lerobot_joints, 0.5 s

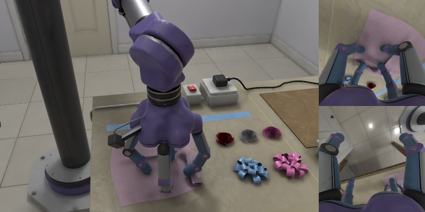R joints 45 -6 66 117 146 22, 708 -204 930, 0 0 -100, -21 98 0, 195, tips 0 -110 179, 109 0 179, 0 109 179, -109 0 179. L joints 50 -6 34 143 98 -141, 747 198 761, 4 5 -100, -45 -89 -7, 67, tips 0 46 178, 41 0 178, 0 -40 178, -41 0 178. Camera 1118 30 1217, -76 30 -58, 36 93 0
{"right_j1.pos": 45.4, "right_j2.pos": -5.6, "right_j3.pos": 66.3, "right_j4.pos": 117.2, "right_j5.pos": 146.1, "right_j6.pos": 21.7, "right_grip.pos": 100, "right_thumb_x.pos": 0.0, "right_thumb_y.pos": -109.6, "right_thumb_z.pos": 178.9, "right_index_x.pos": 109.4, "right_index_y.pos": 0.0, "right_index_z.pos": 179.0, "right_middle_x.pos": 0.0, "right_middle_y.pos": 109.4, "right_middle_z.pos": 179.0, "right_ring_x.pos": -109.4, "right_ring_y.pos": 0.0, "right_ring_z.pos": 179.0, "left_j1.pos": 49.9, "left_j2.pos": -5.9, "left_j3.pos": 33.7, "left_j4.pos": 143.2, "left_j5.pos": 97.9, "left_j6.pos": -141.5, "left_grip.pos": 34, "left_thumb_x.pos": 0.0, "left_thumb_y.pos": 46.1, "left_thumb_z.pos": 178.1, "left_index_x.pos": 40.9, "left_index_y.pos": -0.3, "left_index_z.pos": 178.5, "left_middle_x.pos": -0.1, "left_middle_y.pos": -40.4, "left_middle_z.pos": 178.4, "left_ring_x.pos": -40.5, "left_ring_y.pos": 0.1, "left_ring_z.pos": 178.4}

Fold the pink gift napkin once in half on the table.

{"right_j1.pos": 45.4, "right_j2.pos": -5.6, "right_j3.pos": 66.3, "right_j4.pos": 117.2, "right_j5.pos": 146.0, "right_j6.pos": 21.8, "right_grip.pos": 100, "right_thumb_x.pos": 0.0, "right_thumb_y.pos": -109.6, "right_thumb_z.pos": 178.9, "right_index_x.pos": 109.3, "right_index_y.pos": 0.0, "right_index_z.pos": 179.0, "right_middle_x.pos": 0.0, "right_middle_y.pos": 109.3, "right_middle_z.pos": 179.0, "right_ring_x.pos": -109.3, "right_ring_y.pos": 0.0, "right_ring_z.pos": 179.0, "left_j1.pos": 51.0, "left_j2.pos": -5.4, "left_j3.pos": 31.6, "left_j4.pos": 144.0, "left_j5.pos": 96.5, "left_j6.pos": -141.2, "left_grip.pos": 45, "left_thumb_x.pos": 0.0, "left_thumb_y.pos": 57.4, "left_thumb_z.pos": 179.7, "left_index_x.pos": 49.8, "left_index_y.pos": -0.3, "left_index_z.pos": 178.5, "left_middle_x.pos": -0.1, "left_middle_y.pos": -49.8, "left_middle_z.pos": 178.4, "left_ring_x.pos": -49.9, "left_ring_y.pos": 0.1, "left_ring_z.pos": 178.5}
